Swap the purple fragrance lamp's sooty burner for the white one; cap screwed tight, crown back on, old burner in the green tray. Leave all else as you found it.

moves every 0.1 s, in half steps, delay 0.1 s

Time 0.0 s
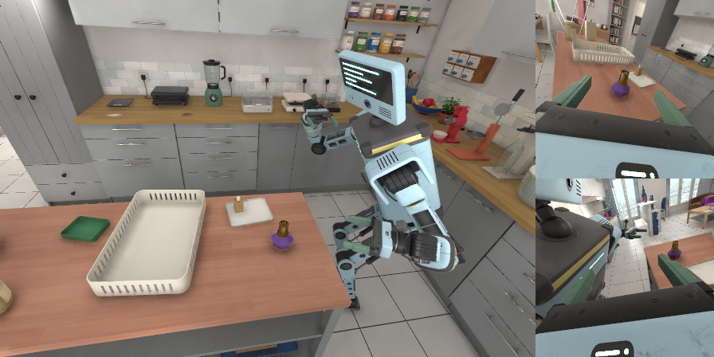C534 R571609528519511402402504481110e591671602 L567641389407511535536500593110e675677400

hold
R500494500e503492507 L500496500e505490497
R502482500e507474516 L500482500e514470493
R502466500500500502500e510456521 L500466500500500502500e519452490
R502454498e508444518 L502454500e519442488
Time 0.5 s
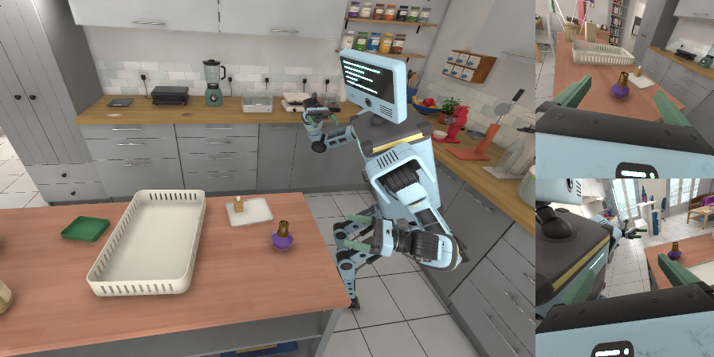C534 R572606528519511403402503481110e591668604 L567638389407511535536500593110e676674399

R502444498e504436517 L502446500e516438483
R502450500500500500500e508440512 L500450500e511444486
R500456500e512444509 L500454500e510450490
R500458500e515448507 L500458500502500502500e510452494
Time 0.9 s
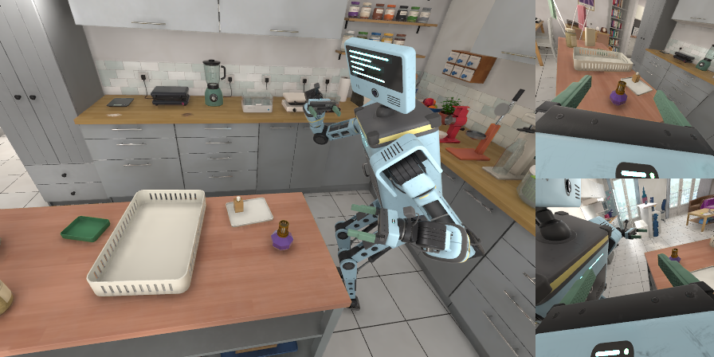C534 R572594528519512403402503481110e592655607 L567627389407510535536500593110e679661396

R502458500500500502500e515448505 L500460500e510454492
R502460500e515448505 L500460498e508454490
R500462500e518448504 L500460498e507454487
R498464500500500498500e521450505 L500464500e509454488
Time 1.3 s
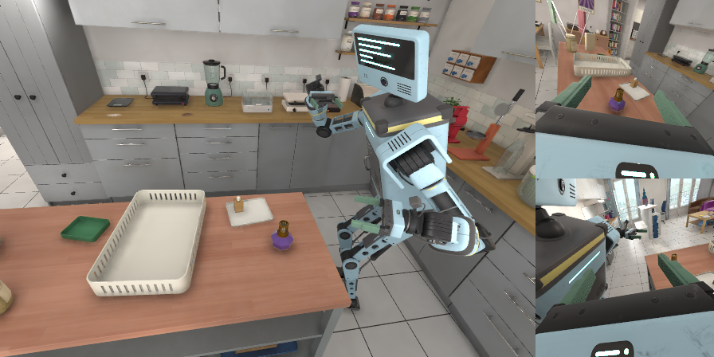C534 R572585528519512403402502481110e596644609 L567617389407509536536500593110e681651394

R496474501e528454504 L500474500498500498500e510458490
R494492501501500496500e530470503 L498490500499500496500e510466492
R496504501e518488502 L498502502
hold
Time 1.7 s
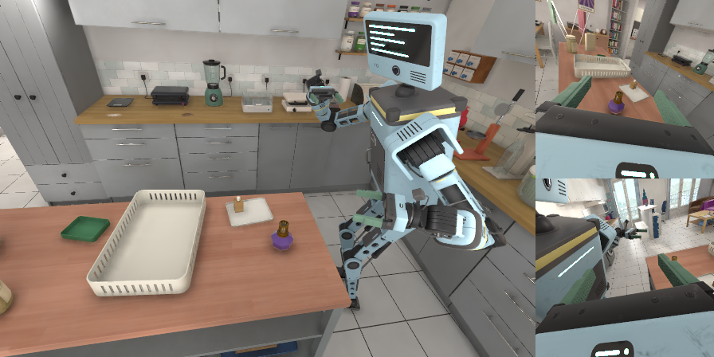C534 R572581528519511403402504481110e601634609 L567613389407511536536500593110e683642392

hold
hold
R500496500 L500498500500500500500
L500498500
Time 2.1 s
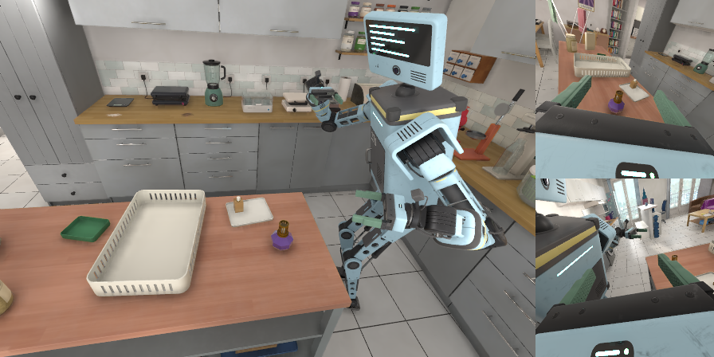C534 R571581528519511403402504481110e602634610 L567613389407511536536500593110e683641392

B501498503
B501496506
B502494509
B503492511
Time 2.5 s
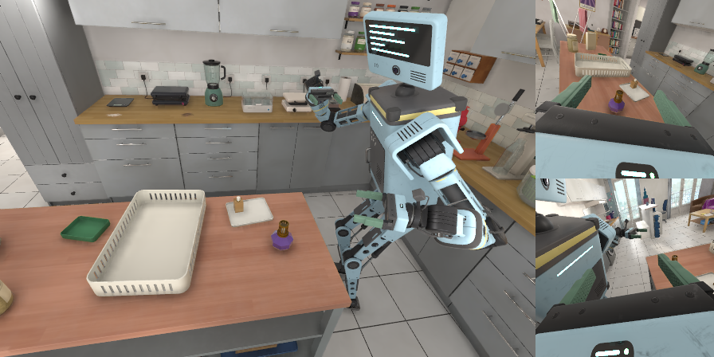C534 R571581528521512403402504480110e600634610 L568613389407511534535500594110e684641392

B503491514
B504489517
B505487520
B506485523
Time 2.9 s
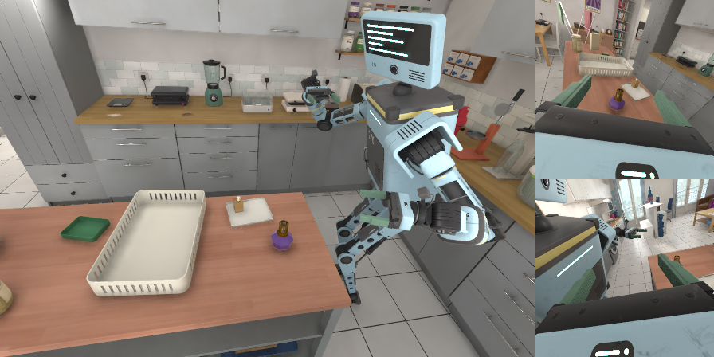C534 R569581529525512404403504475110e595634612 L572613390405511530530499595110e688641398

R500500502 B506483526
B507481528
B507480531
B508478533
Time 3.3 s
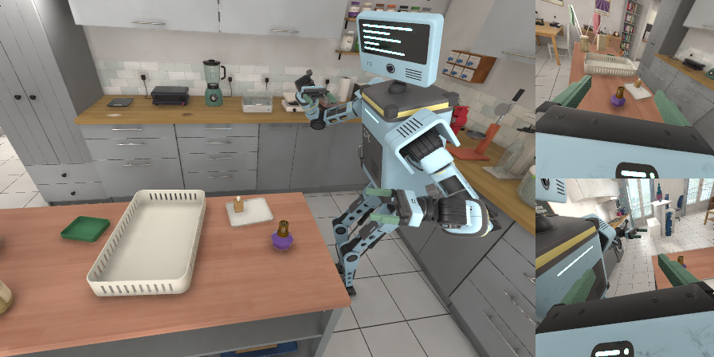C534 R564581530533512406405504468110e584634615 L579613392403511522522500597110e693641409

L500500500 B509477536
B509475538
B510474540
B511472542
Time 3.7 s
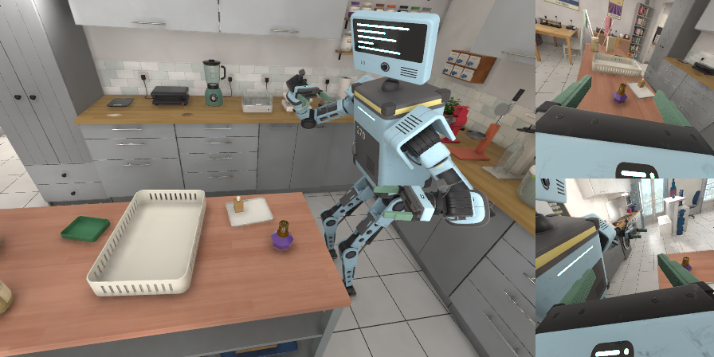C534 R558581531543512410410504457110e570634617 L588613395401511511511500599110e700641424

B511471545
B512470547
B512468549
B513467550
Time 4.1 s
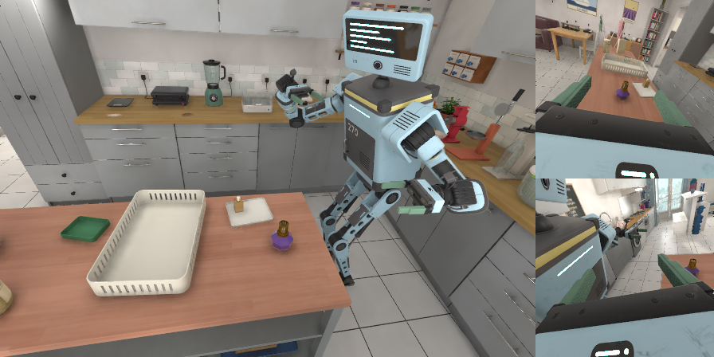C534 R551581531555512417416504445110e551634618 L600613401401511498498500600110e706641444

B513466552
B514465553
B514465555
B515464556
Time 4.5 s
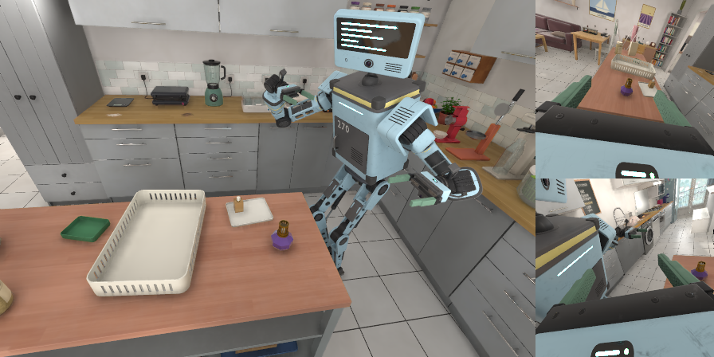C534 R543581530567512427426504433110e529634616 L611613409402511482482500598110e709641469

B515463557
B515462558
B515462559
B515461560
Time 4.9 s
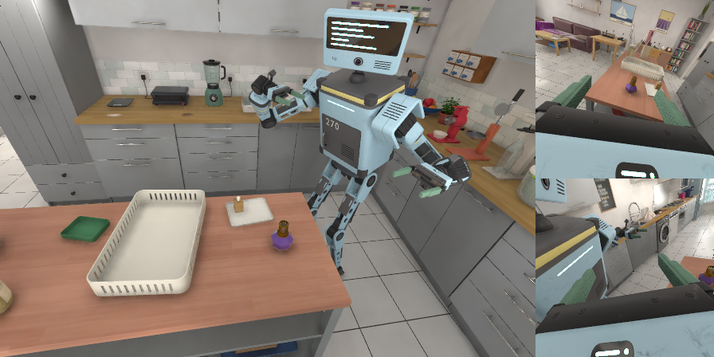C534 R534581528579512440439504421110e505634610 L622613420407511465465500594110e709641496

B516461561
B516460561
B516460561
B516460562
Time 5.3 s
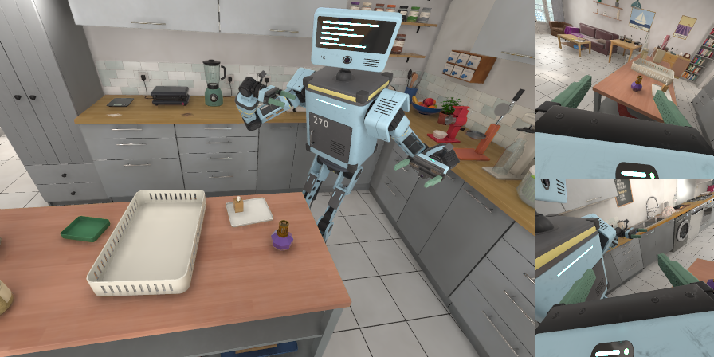C534 R525581523589512456455504411110e482634599 L632613434415511449448500586110e703641524

B516460562
B516460561
B516461561
B516461561
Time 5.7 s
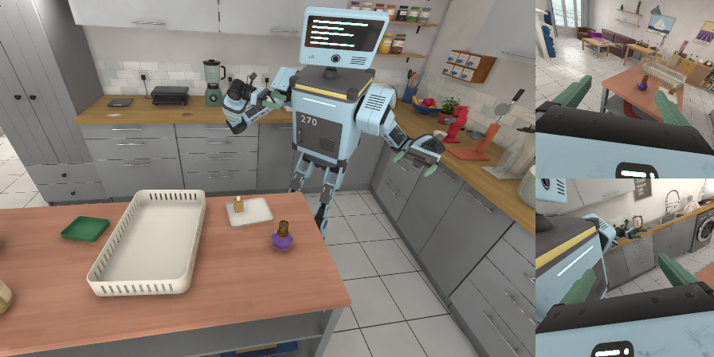C534 R517581517596512473472504404110e461634583 L639613450426511434433500574110e691641551

B516461560
B516461560
B515462559
B515462558
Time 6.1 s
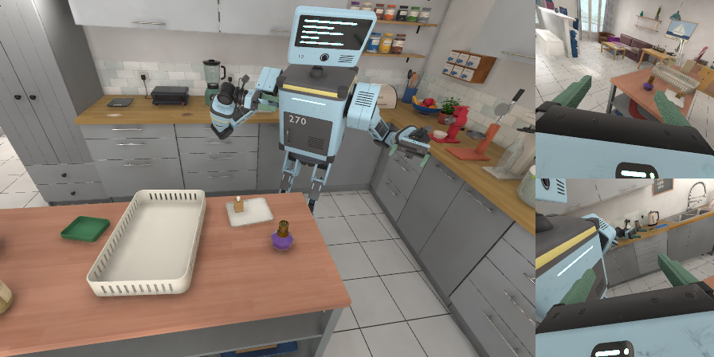C534 R510581510599512491490504401110e443634564 L643613466439511421421500561110e676641575

B515463557
B514464556
B514465554
B513466552
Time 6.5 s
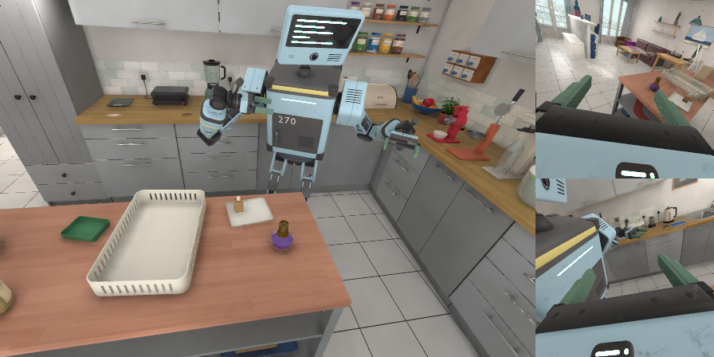C534 R506581502599512508508504400110e430634544 L643613481454511412411500546110e657641595

B513467551
B513468550
B512469548
B511470546
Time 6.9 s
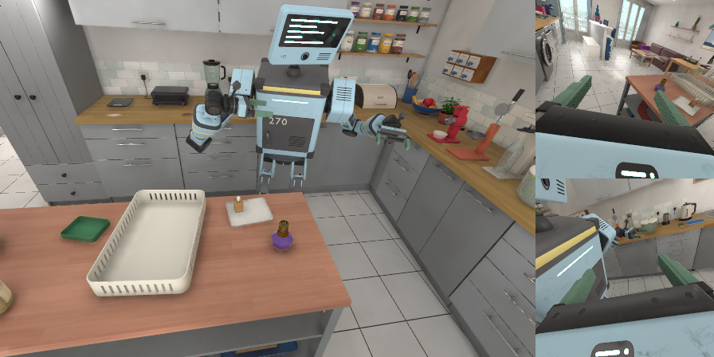C534 R503581494597512523523504403110e421634524 L642613495468511406405500532110e637641610

B511471544
B511473542
B510474539
B509476537
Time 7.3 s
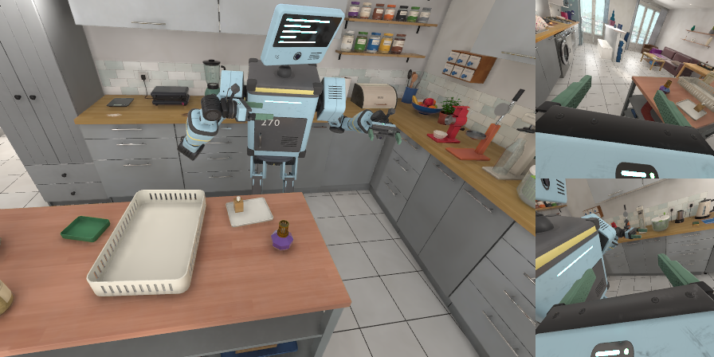C534 R501581487593512536535504407110e416634505 L639613506481511402402500519110e619641620

B508477535
B508479532
B507480529
B506482527
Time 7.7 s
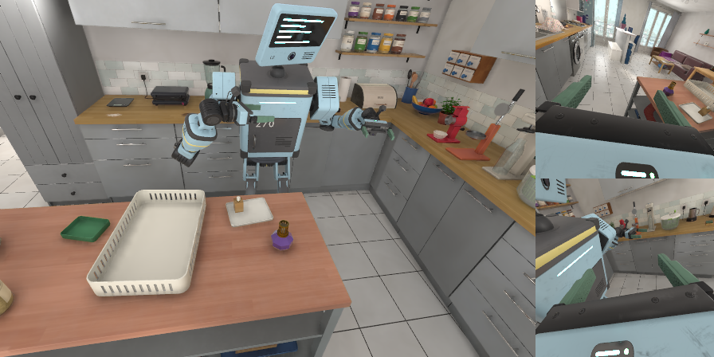C534 R500581482589512545545504411110e414634490 L635613515491511401400500509110e603641626

B506484525
B505486522
B505488519
B504490516
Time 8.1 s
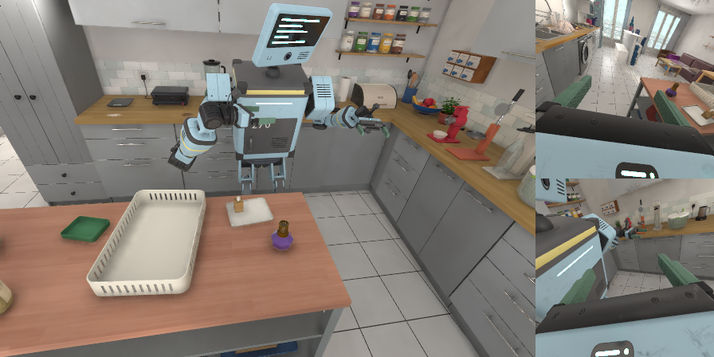C534 R500581478585512551551504414110e413634480 L633613521498511401400500502110e592641629

B503491513
B502493510
B502495507
B501497504
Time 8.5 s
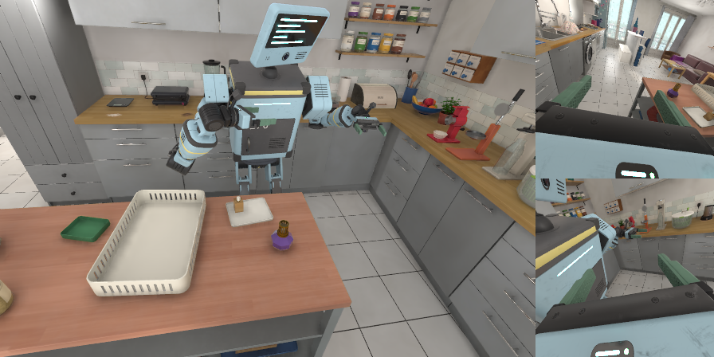C534 R500581476583511554554504416110e413634474 L631613524502511401400500498110e586641631

hold
hold
R502502498500502502465 L498502498
R508518481502512509500 L488510481502502500500
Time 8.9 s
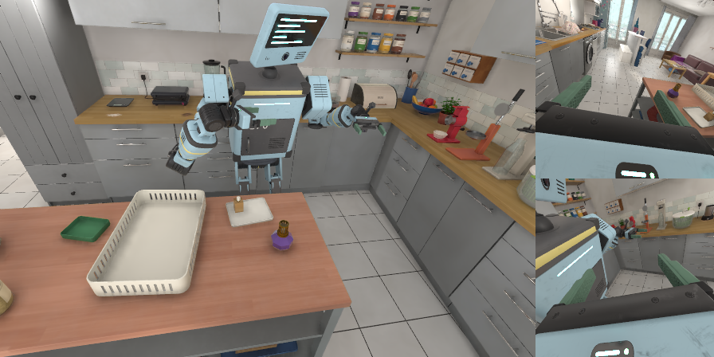C534 R500581476583512555555504416109e413634473 L631613524502511401400500498110e584641631

R517538459504524517500 L476518458502506498500
R527562432506540528500 L462530432504510499500
R536580412506554536500 L447542413506512499500
R536590401508562541500 L439548403507512497500
